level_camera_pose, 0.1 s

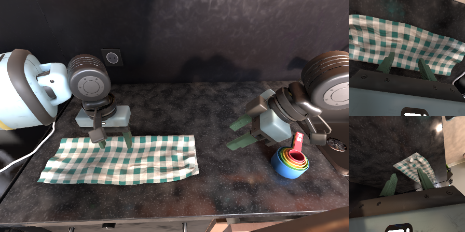R 151 314 257, -47 86 18, -34 1 -94, 55. L -164 369 272, 0 100 -1, -100 0 -2, 63. Base. Head -12 44. Camera 1380, 0 69 72, 100 0 0
R538579314453586518466501406055 L459592318500600499400500498063 B500500500 E500500

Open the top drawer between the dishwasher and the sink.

L459593318500600499400500498063
